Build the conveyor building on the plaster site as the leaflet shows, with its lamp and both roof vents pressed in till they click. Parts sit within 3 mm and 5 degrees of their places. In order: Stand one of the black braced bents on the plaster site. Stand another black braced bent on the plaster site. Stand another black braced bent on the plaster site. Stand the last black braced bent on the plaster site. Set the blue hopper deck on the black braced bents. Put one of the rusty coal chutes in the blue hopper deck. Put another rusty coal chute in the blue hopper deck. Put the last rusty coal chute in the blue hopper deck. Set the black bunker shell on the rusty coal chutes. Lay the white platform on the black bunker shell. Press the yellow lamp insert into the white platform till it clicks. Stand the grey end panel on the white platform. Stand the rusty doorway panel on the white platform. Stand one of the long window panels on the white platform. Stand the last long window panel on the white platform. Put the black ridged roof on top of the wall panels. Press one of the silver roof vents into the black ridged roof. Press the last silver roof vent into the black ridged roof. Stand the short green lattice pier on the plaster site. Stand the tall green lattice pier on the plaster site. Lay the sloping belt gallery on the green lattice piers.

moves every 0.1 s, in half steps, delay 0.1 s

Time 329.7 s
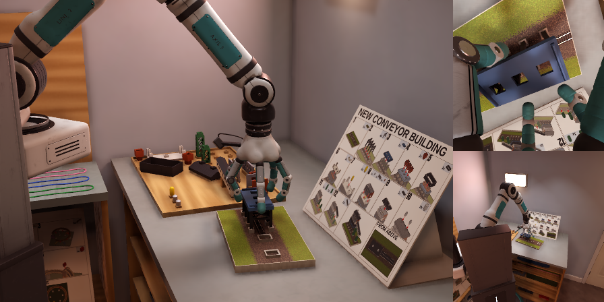C518 R519639618501600503595498531083t500450647i612463629m529540646r471540647l388464630e448503611

R498484498
hold
hold
hold
R488492524500490500500t500503500m498498500r503497500l499500499
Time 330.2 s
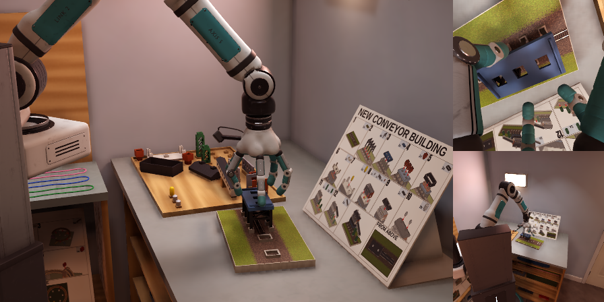C518 R519635618501600503595498531083t500450647i612463629m529540646r471540647l389464631e447501611

R476486552500478500500t500507500m496495500r505494500
R465486578500466498500t500510500m494492500r506492500
R458492593498458498500t500511500m493491500r507491500l498499498
R454492608498452498500t500511500m493491500r507490500
R451494617500450500500t500511500m493491500r507490500
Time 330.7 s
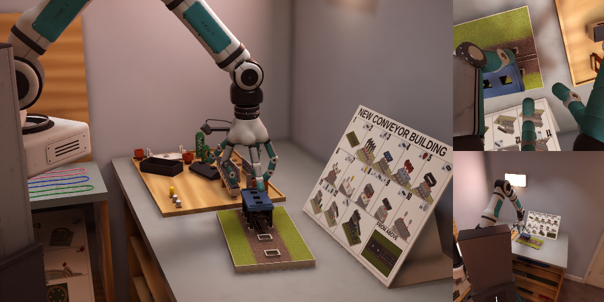C518 R512633636501600502583498556061t500462647i612463629m523532646r478531647l389464631e442498617

R447496619500448500500t500511500m493490500r507490500
R447496619500448500500t500505500m494492500r504495499
R449498619500448498500t500505500m497496500r503496499
R451500619500448500500t500502499m499499499r502497499
R449502619500448500500t500508497i498501502m497496498r504494498l501500501
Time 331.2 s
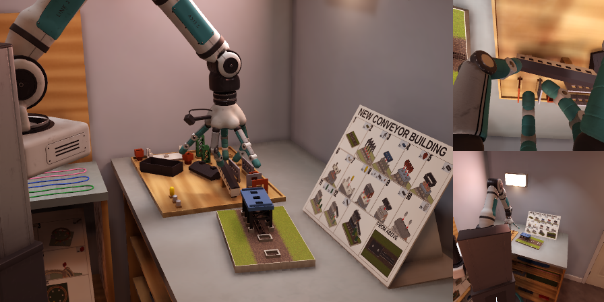C518 R498633671501600501543499590036t500474647i612463629m515521646r485520646l388464630e435498635

R449502619502448500500t500501500i501500500m500499500r501500500l499500499
R449504617502448500500t500504499i498501502m497496499r502498499l500501500
R449504617500448500500t500497502i501500499m501501501r498502501l498500498
R449508619500448500500t500498501l497499497
R451510619500448500500
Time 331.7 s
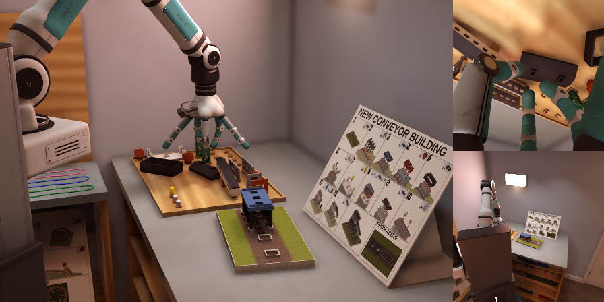C518 R486634700501600500501500600030t500477646i612464630m514519646r487518646l390465632e432501647

R451516617500448502500
R452518612500450502500
R457524602502454500500
R462530585502462500500
R476538556502474500500
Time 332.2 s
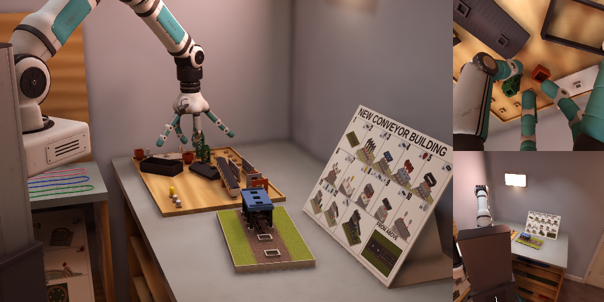C518 R474640730500600500457501590034t500475647i613464629m515520646r485519646l388464630e428512663

R488540530502486500500
R495526509
hold
R501498496
R502498498
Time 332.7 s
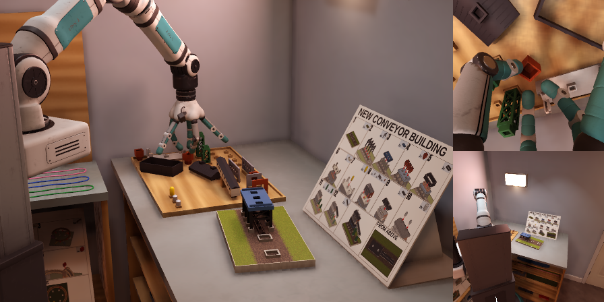C518 R471646737500600500449500586034t500475647i613464629m515520646r485519646l388464630e428519670

R502500498
R500504498
R500508498
R500512498500502500500
R502516498
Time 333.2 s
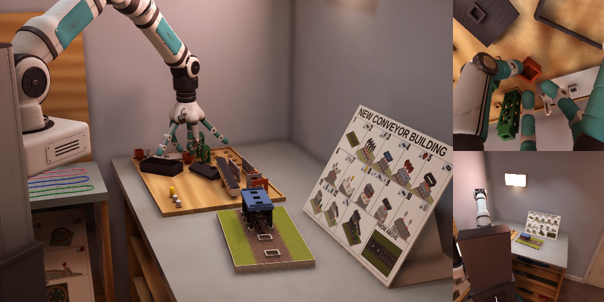C518 R471648737500600500449500586034t500475647i613464629m515520646r485519646l388464630e428521670

R502518498
R500516498
R500508498
hold
hold
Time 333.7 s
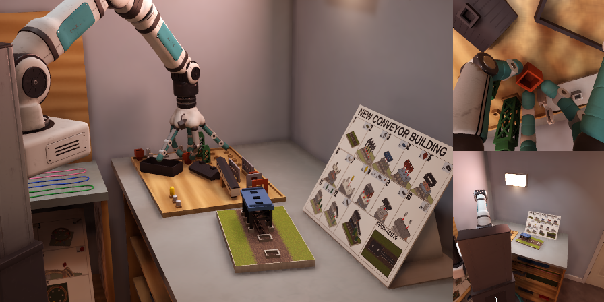C518 R471652737500600500450500586034t500475647i613464629m515520646r485519646l388464630e429523671

hold
hold
R501498496
R503498495
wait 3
Rt500503500m498498500r502498500l499499499
Rt500505500m497496500r503497500
Rt500505500r503496500
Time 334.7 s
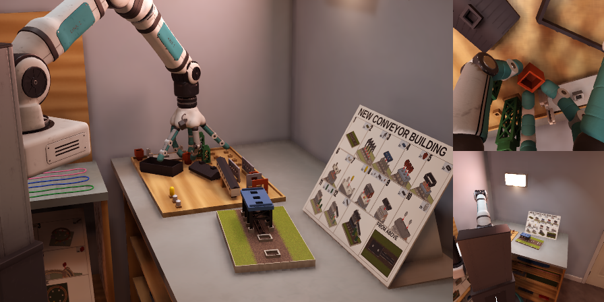C518 R472652736500600500450500586033t500476647i613464629m515520646r485519646l388464630e429523671

Rt500505500m497496500r503496500l499500499
Rt500505500m497496500r503496500
Rt500501500m500499500r503496500
Rt500499500r503496500
Rt500504498i500500501m498497498r501499499
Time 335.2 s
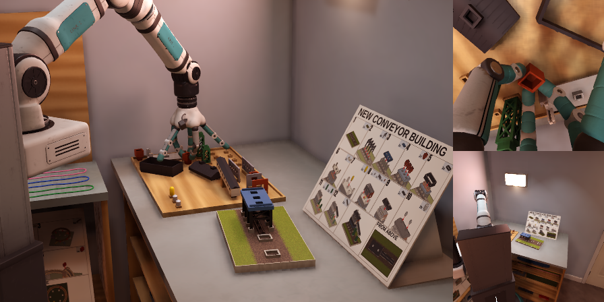C518 R472652736500600500450500586022t500481647i613464629m512517647r489515647l389464631e429523671

Rt500507497i497501503m496495498r502498498l501500501
Ri495501504m497496498r500500498l503501502
R500496498t500504498i494502505r501499499l503501503
R500490498i494502505l503501502
R500484498m497495498l505502504
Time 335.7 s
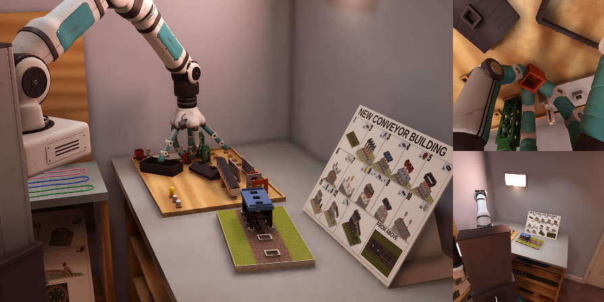C518 R471652736500600500450500586021t500483647i609465632m512517647r490514646l392465633e429523671

R500478498i496501504l504501503
R499482496i496501503l504502503
hold
Ri500500499m497494497l503501502
R502498498i499500501
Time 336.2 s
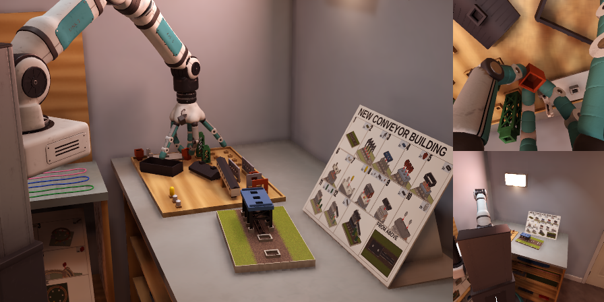C518 R471648736500600500450500586021t500482646i602467638m512517648r490513646l397467637e428521670

Ri498501501r502499499l502500501
R504488489500504500500l502500501
R508474474500514500500i498501501
R517464453502526500500
R524464434502536500500
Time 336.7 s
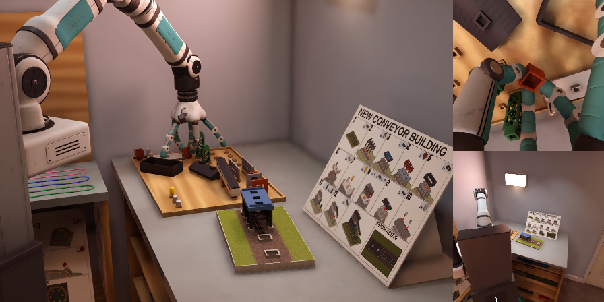C518 R472646734500600500454500589020t500482647i600468639m512516647r490513646l400467639e428518668

R534466416500546500500
R538468405500554500500t500505498i499500501m496494496l501501501
R539470399500558500500i498500501l502501501
R539472397502558500500m496494497
R541474397502558500500i498501501l502501501
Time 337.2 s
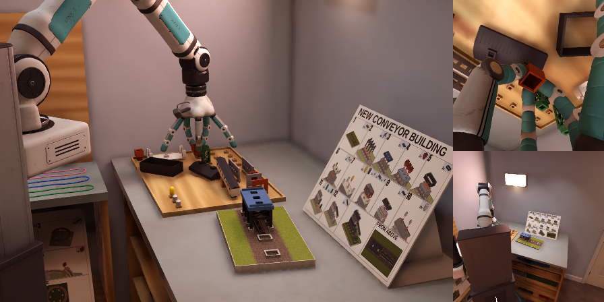C518 R481637712501600501495499600020t500482647i600468639m512516647r490513646l401468639e430506655

R541476399500558502500
R539480399500558502500
R539482397500558500500
R539482397500558500500
R541482399500558500500
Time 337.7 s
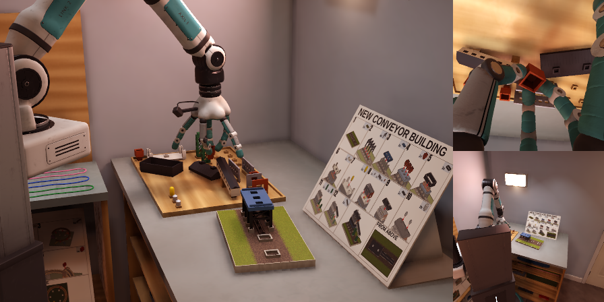C518 R492632686501600502548497588020t500482647i598468640m512516647r491513646l402468640e432498640

R541482399502558500500
R539484397502556502500
R539486399502556502500
R539488399500558502500
R539490399500558500500r501500500
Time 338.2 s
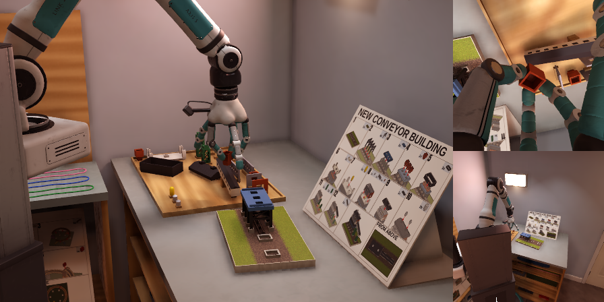C518 R503628659501600504586497551020t500482647i598468640m512516647r491513646l402469640e434494627

R539490399500558500500
R536494402500556502500
R533496410502552502500
R529500423502544500500
R523504438500534500500
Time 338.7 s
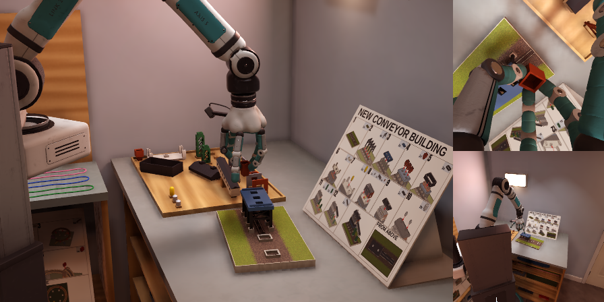C518 R513626633502600505600498501020t500483647i598468640m512517647r490514646l402469640e438495616

R516512457500524500500
R509522476500514500500
R502520488
R499510496498502500500
hold
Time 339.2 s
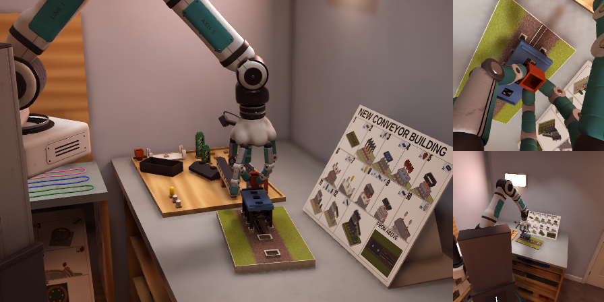C518 R517631622502600505598499481020t500483647i598468640m512517647r490514646l402469640e442498612

hold
hold
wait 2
R494498501
hold
hold
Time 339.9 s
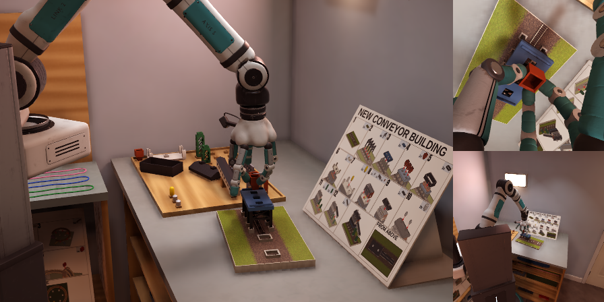C518 R517631623502600504598499481020t500483647i598468640m512517647r490514646l402469640e442498612

hold
R498504500498500500500
R498508500496502501500
R496510501
R496508499498500498500
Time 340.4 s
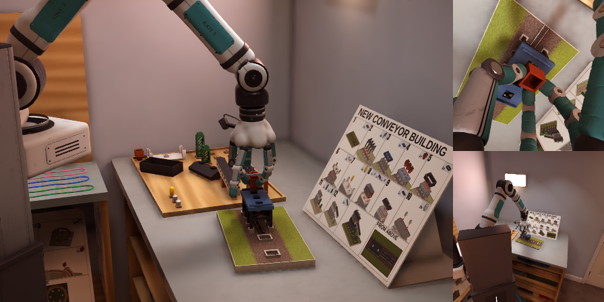C518 R517632623502600502598499480020t500483647i598468640m512517647r490514646l402469640e443498613

R498510498
R498512498500500500500
R498514498
R498514498
R498508500
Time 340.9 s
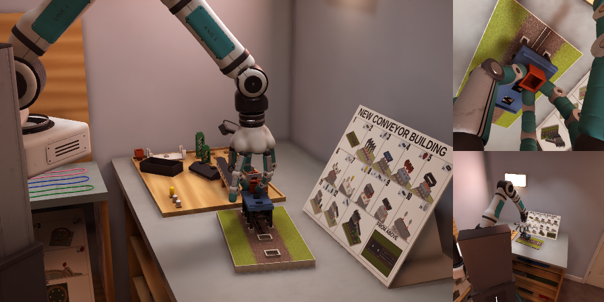C518 R516636623502600502598498480020t500483647i598468640m512517647r490514646l402469640e445500613

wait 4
Rt500502499m498497498r501500500
Rt500499500m500499500r500499500
Rm500501500r500501500
Rt500499500m501501500r499501500
Rt500499500r499502500
R498494500t500499500m501501500
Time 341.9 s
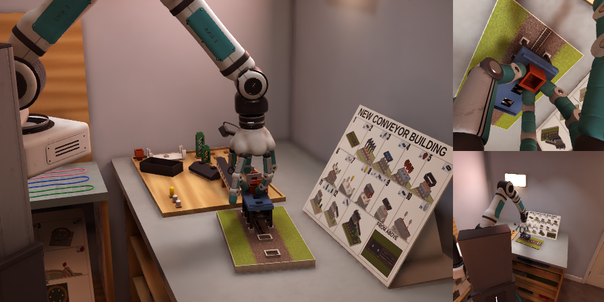C518 R516636623502600502598498480023t500481647i598468640m513518648r490514646l402469640e445500613

R498480500t500495500i501500499m503504500r497505500l499500499
R494466503500498500500t500494500i508497495r496505500l492497495
R483464519500488500500i511496492m502502499l491497494
R468470541502476498500i511496492m500500499l491497494
R452478568502462498500i507498494l492497493
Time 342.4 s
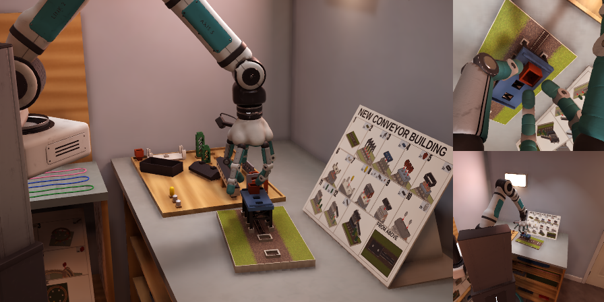C518 R514631626502600502599498486034t500475647i606466635m515521647r486519646l395466636e442497614

R438484584502452498500i505498496l494498495
R432490595502446498500l495498496
R428494598503444495500
R426496600503444495500
R426498600501444496500
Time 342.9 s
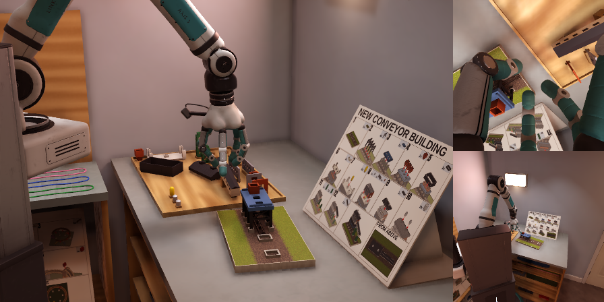C518 R498628650504600505595495532034t500475647i612463629m515521647r485520647l387463629e431491622

R426500600501442496500
R426502600503442495500
R428502600503444495500
R428504600503444495500i500500499
R428504600501442496500
